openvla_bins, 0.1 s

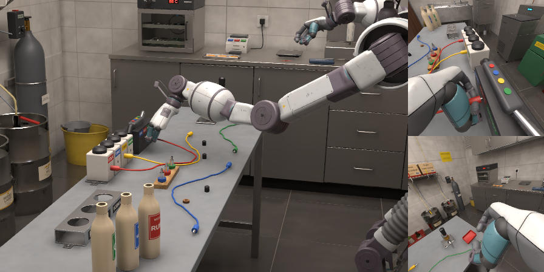R 429 -420 2846, -64 77 6, -25 -29 92, 14, tips 24 34 133, 26 82 135, 9 54 93. L -222 18 2558, -39 77 51, 21 -46 86, 2, tips 25 -41 133, 27 -71 135, 9 -56 79. Base. Camera 1586, 1 -96 -28

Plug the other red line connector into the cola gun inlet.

128 128 128 128 128 128 30 128 128 128 128 128 128 128 128 128 126 128 128 128 124 127 0 128 128 128 128 128 128 128 128 128 128 128 128
